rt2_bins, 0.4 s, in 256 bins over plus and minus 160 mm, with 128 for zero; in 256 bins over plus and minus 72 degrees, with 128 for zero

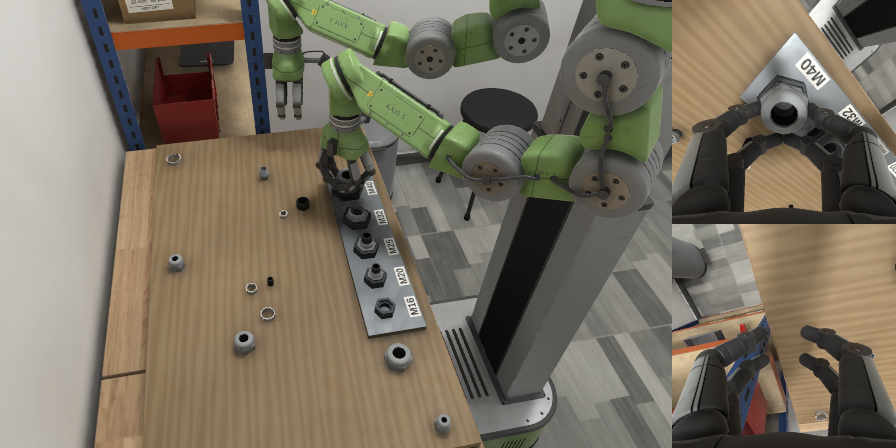R 439 -338 98, 0 -1 -100, 19 98 -1, 37, tips 19 -26 147, 18 27 146, -18 26 146, -18 -26 147. L 362 -100 62, 0 -1 -100, -69 73 0, 44, tips 18 30 146, 18 -30 146, -18 -7 140, -18 7 140. Base. Camera 547 740 832, -14 -68 -72, -98 19 1

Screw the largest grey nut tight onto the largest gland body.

0 128 128 128 128 128 128 181 128 128 128 128 128 128 128 128 128 128 128 128 130 117 128 128 128 38 197 128 128 128 128 128 128 128 128 128 128 128 128 128 128 128
